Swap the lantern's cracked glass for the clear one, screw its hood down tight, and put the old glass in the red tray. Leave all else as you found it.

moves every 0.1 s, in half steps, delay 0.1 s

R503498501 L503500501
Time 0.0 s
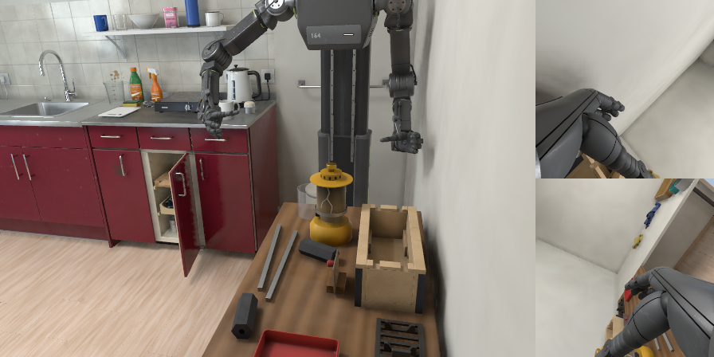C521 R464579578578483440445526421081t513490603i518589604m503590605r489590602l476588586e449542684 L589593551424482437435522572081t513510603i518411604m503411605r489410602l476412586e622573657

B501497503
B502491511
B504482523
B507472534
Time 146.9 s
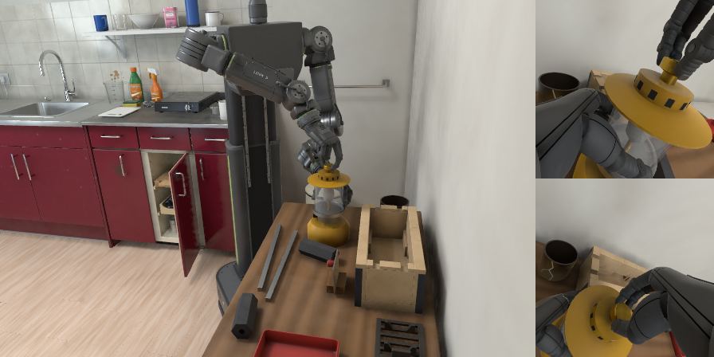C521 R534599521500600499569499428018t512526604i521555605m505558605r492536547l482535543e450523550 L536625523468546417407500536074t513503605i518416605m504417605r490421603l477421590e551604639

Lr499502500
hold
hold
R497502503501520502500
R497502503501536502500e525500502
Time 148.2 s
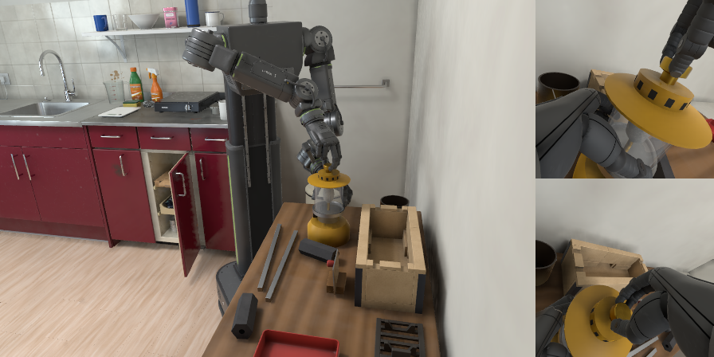C521 R535599521500600500546500411018t512526604i521555605m506558605r492536547l482535543e455524551 L536625523468546417407500536074t513503605i518416605m504417605r490420602l477421590e551604639

hold
Rt512533483i496481493m499480491
hold
R499498503500500500500
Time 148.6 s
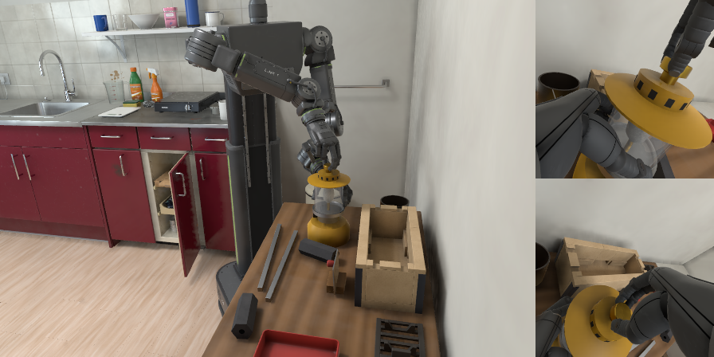C521 R535599521500600500541500409019t511526604i520555605m506558605r492536547l482535543e456524551 L536625523468546417407500536074t513503605i518416606m504417605r490420602l477421590e551604639

hold
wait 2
R499498503500500500500t513534482
hold
hold
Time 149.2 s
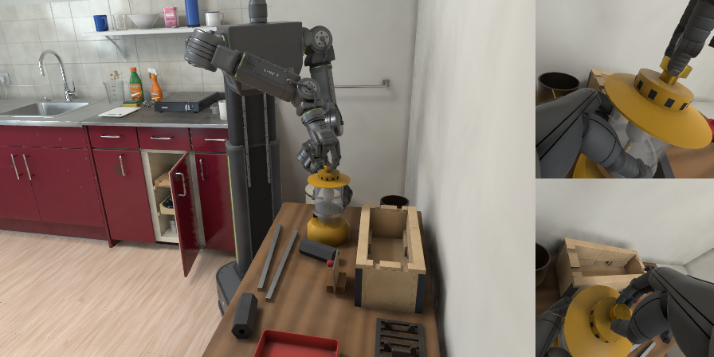C521 R535599521501600499542499409019t512525604i519556605m506558605r492536547l482535543e456524551 L536625523468546417407500536074t513503605i518416605m504417605r490420602l477421590e551604639

hold
Rt511532483i498482493m498481491 Lt497486501r499503501
Rt506517494i499491497m499490496 L502504504t498493501i500502501m500503501r499501500l500499500
Rt499500500i499500500m501500500 L502504506t500501500i500499500m500499500r500500499
Rt500499500i499501500m500501500 L503504507r500499500
R496498502501504502500 L503502512t499501500i500499500m500498500r500498500l500499499
R496496502t501500500i499500500 L508496529t499501500m500497500r499497501l500498499
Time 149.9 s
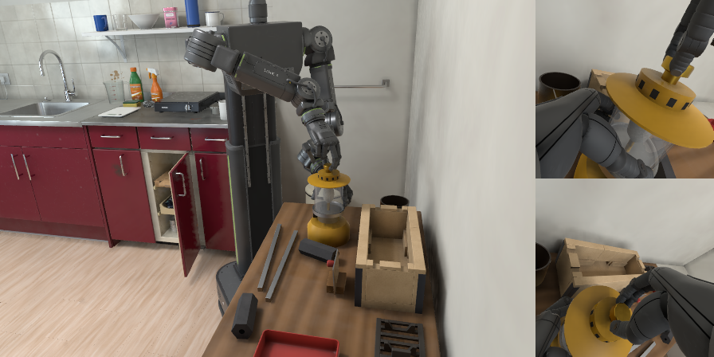C521 R535599521500600500542499409023t512523604i520557605m507560605r492536547l482535543e456524551 L536626523469546417407500536078t513505604i518414605m504416605r491419602l477421590e551604640

R497490503t501499500i499502500m500501500 L517490549t500502500i500497499m500496500r499497500l500497499
R497474503500492500500t501490500i500508500m500508500r500499502l500500501 L530478570t500504499m500495500r499493500l500494498
R491460504499484498500t500484500i500515500m500513500r500499503l500499503 L542468582500498500500t500504499r499493500l499493497
R467456503503488486500t500485500i500514500m499512500r500498506l501498503 L565470575502496499500m499498500
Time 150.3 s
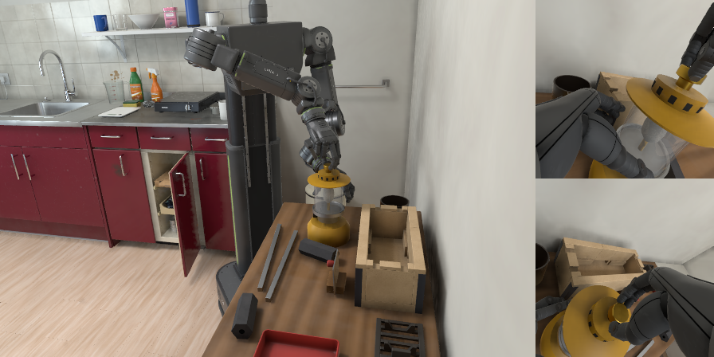C521 R534598521500600500542500409029t513520604i519561605m506562605r492536547l482535543e455523551 L539624530469547417406500535081t513508604i518412605m504412605r490414602l477417588e555606646

R436462503505498472500t500492500i500506500m499505500r500500504l500499504 L587480556506492498500
R414472502508510462500r500500502l500500503e370500501 L604492534507490497500
R408484503509520459500r500500502l500500503 L608500519507488497500
R407492505511524460500 L612506513507486497500
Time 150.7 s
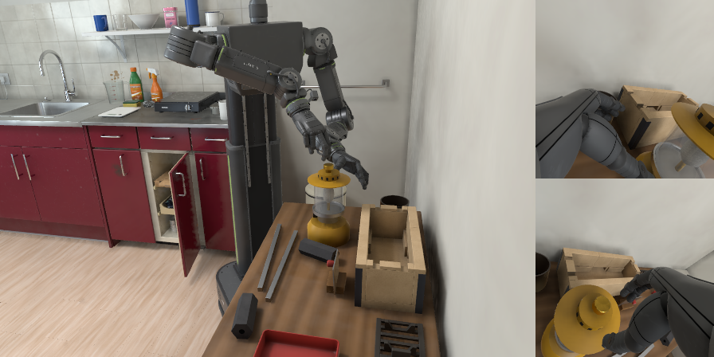C521 R526591521513599502545496411054t513507604i520573606m505573605r492535552l482533548e439521550 L553620541472549418405500532081t513510603i518411604m503410605r490410602l477412585e565604657

R409496506511526460500 L614510512507486497500
R409496506509526461500r500500502l500500501 L611520511508486499500
R409496506509526461500 L604530510508488499500
R409496506509524461500 L585534509507490497500
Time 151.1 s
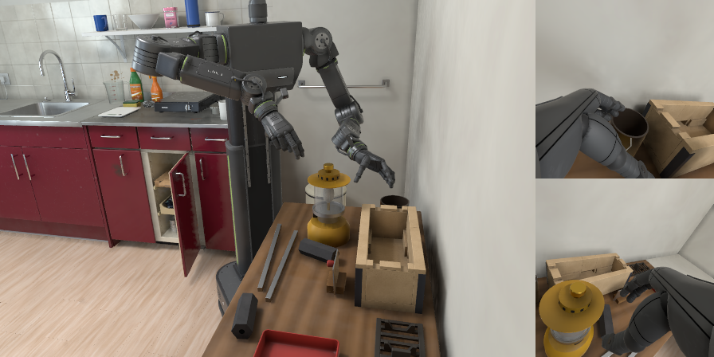C521 R510589522538592504529492404054t513506604i520573606m505573605r492534554l482533550e416527555 L574623543479553418403500524081t513510603i518411604m503410605r490410602l476412585e574601659

R409496506509524461500e396532562 L562530508506492498500
R409498506509524461500e405526567 L535520505
R410498508509526461500
R412498507509524461500
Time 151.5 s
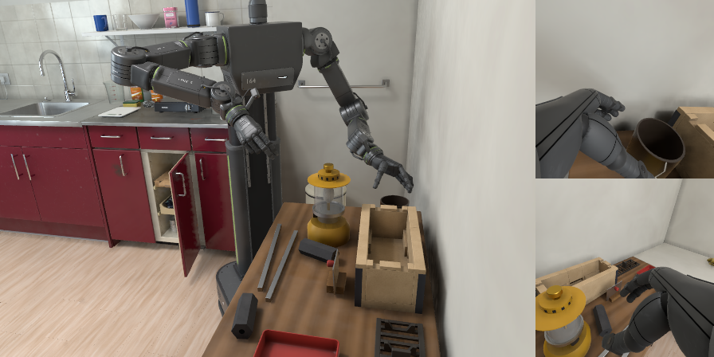C521 R494588522560580501512493401054t513506604i520573606m505573605r492534555l482533550e396533565 L586628544484557419402500519081t513510603i518411604m503410605r490410602l476412585e578599659

R415496506509524461500
R429498507508520468500
R446498506507516475500
R469500504503510486500
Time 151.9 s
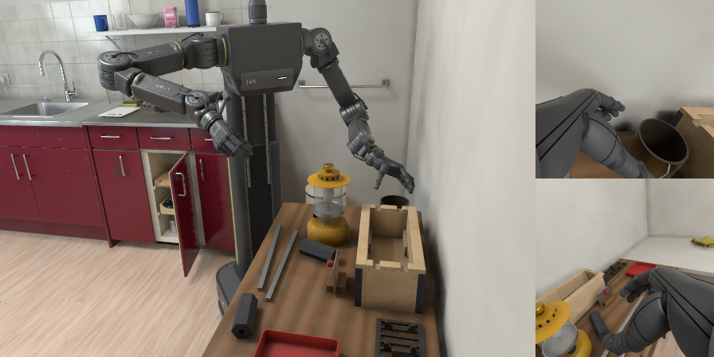C521 R480587523577564495495498400054t513506604i520573606m505573605r492534555l482533550e383538579 L587629544484557419402500519081t513510603i518411604m503410605r490410602l476412585e579600659

R488500503501504493500
hold
R501498502
hold
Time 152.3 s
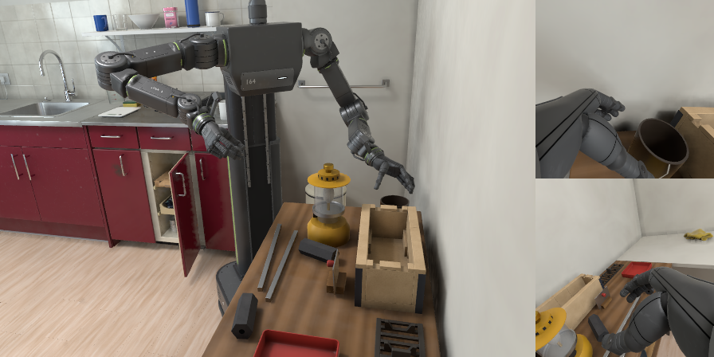C521 R476587523580559493491500400054t513506604i520573606m505573605r492534555l482533550e380538583 L587629544484557419402500519081t513510603i518411604m503410605r490410602l476412585e578600659

hold
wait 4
R502498504 L496512485
L489526465
R501498502 L485536450
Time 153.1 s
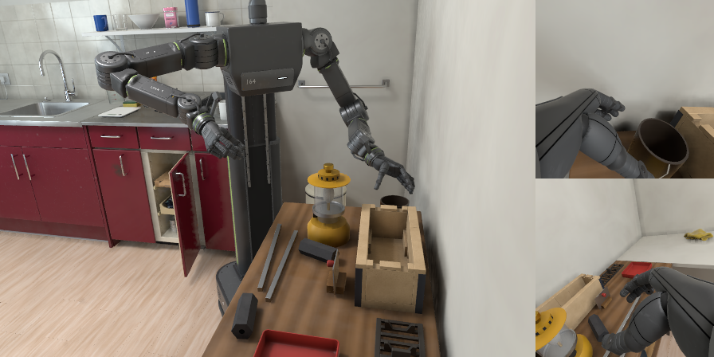C521 R476587523580559493491500400054t513506604i520573606m505573605r492534555l482533550e380538583 L587629543484557419402500519081t513510603i518411604m503410605r490410602l476412585e578600658

L485538445
L488534451
L492528460t500498501i500503501m500503500r500503500l500502501
L494518476t500496501i500505501m500505500r500505500l500504502
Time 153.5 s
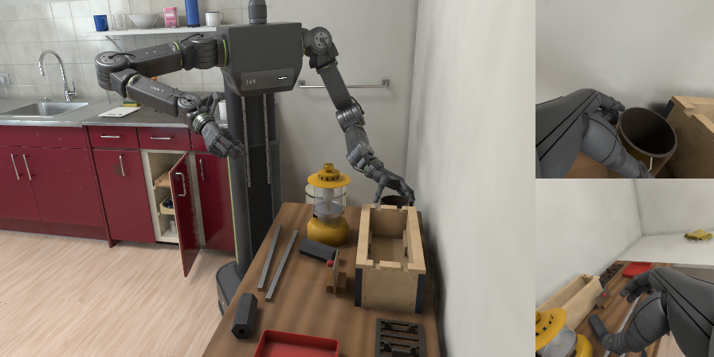C521 R476587523580559493491500400054t513506604i520573606m505573605r492534555l482533550e380538583 L584637533484557419402500519081t513510603i518411604m503410605r490410602l476412585e571601646

L497508488t500495501l500503502
Lt500495501i500499500m500505500r500504500
Lt500501500m500505500r500504500
Lt500501500m500505500r500504500l500503501
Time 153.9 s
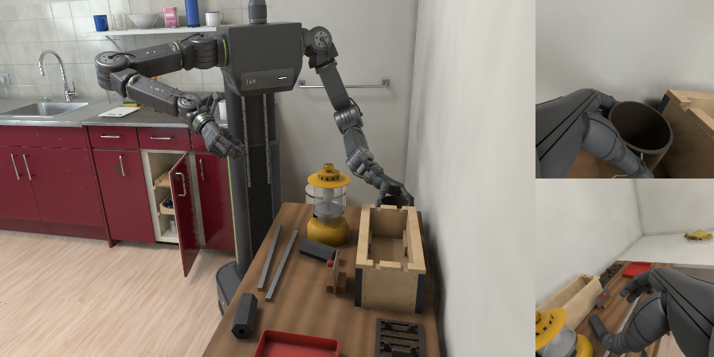C521 R476587523580559493491500400054t513506604i520573606m505573605r492534555l482533550e380538583 L583638530484557419402500519081t513508604i518413605m503415605r490415602l477415587e570601644

Lt500496501i499507502m500501500r500504500l500505502
Lt500486503i499510502m500502500
Lt500477503i499513502m500504500
Lt500477503i500511502
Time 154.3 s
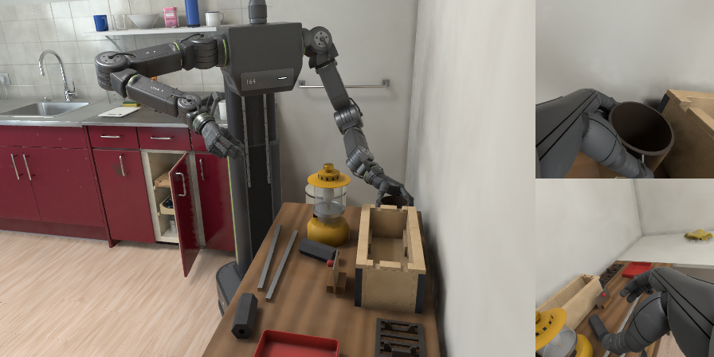C521 R476587523580559493491500400054t513506604i520573606m505573605r492534555l482533550e380538583 L583638530484557419402500519076t513506605i518416606m503418605r490420602l477419589e570601644

L502494504t500477502i500514501m500508500r500502500l500502501
L502472504t500479502
L501442502i500515502m500509500
L498408501r500503500
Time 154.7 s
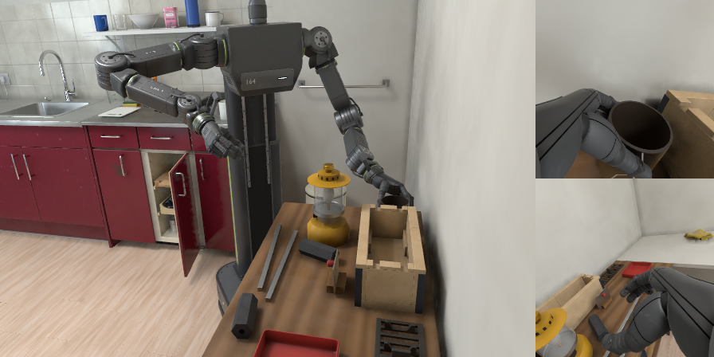C521 R476587523580559493491500400054t513506604i520573606m505573605r492534555l482533550e380538583 L583637530484557419402500519073t512502605i517416605m503417605r490421602l477421590e571601644

L494384502
L492370501
L489366500e511486485
L488366498e449512476
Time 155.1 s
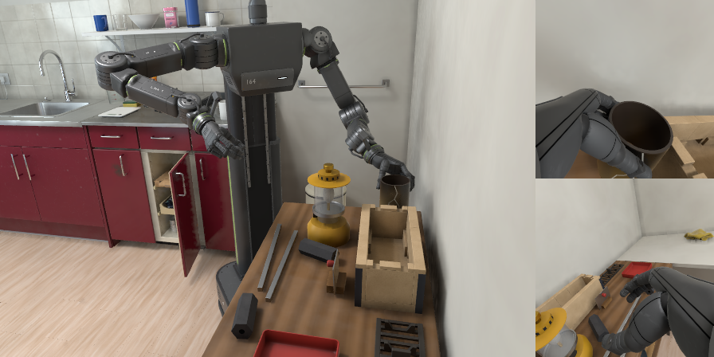C521 R476587523580559493491500400054t513506604i520573606m505573605r492534555l482533550e380538583 L582616530485557419402500519073t512503605i517416605m503418605r489421602l477422590e577598644

L488366498e392530461
L490370502e378526448
L492376506e400508439
L493394505e435494441
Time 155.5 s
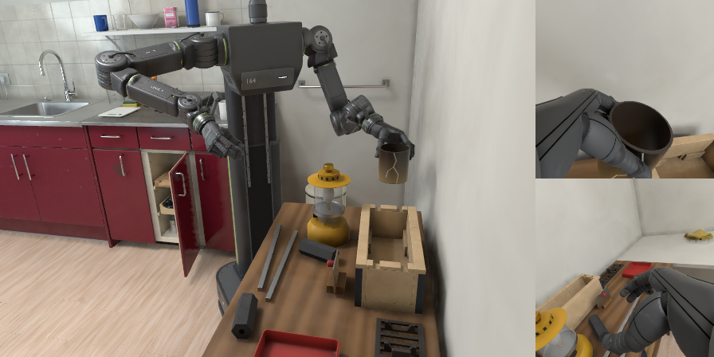C521 R476587523580559493491500400054t513506604i520573606m505573605r492534555l482533550e380538583 L580595530484557419402500519073t512503605i517416605m503418605r489422602l477422590e563602639

L496416502e465488450
L498450501
hold
Lt502479502r500503500
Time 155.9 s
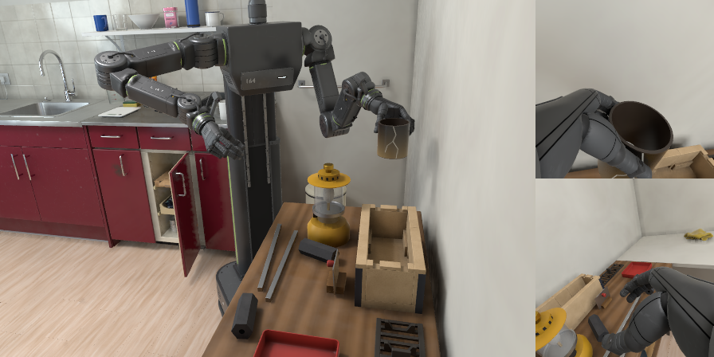C521 R476587523580559493491500400054t513506604i520573606m505573605r492534555l482533550e380538582 L579579530484557419402500519073t512503605i517416605m503418605r489422602l477422590e555600630

hold
hold
L502498504 B500499500
B501496502
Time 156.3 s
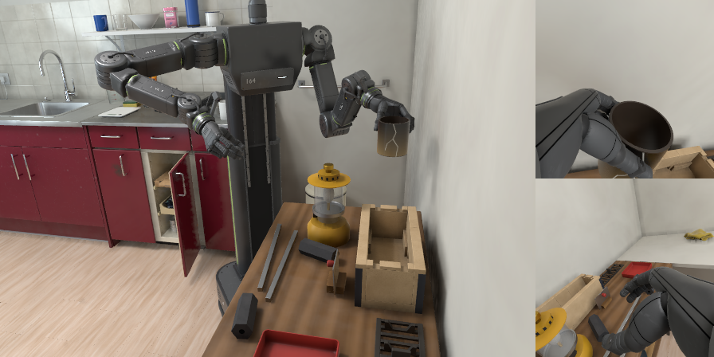C521 R476587523580559493491500400054t513506604i520573606m505573605r492534555l482533550e380538583 L579578530484557419402500519073t513503605i517416605m503418605r489422602l477422590e555600630

B503491504
B505485506
B507480508
B508476510
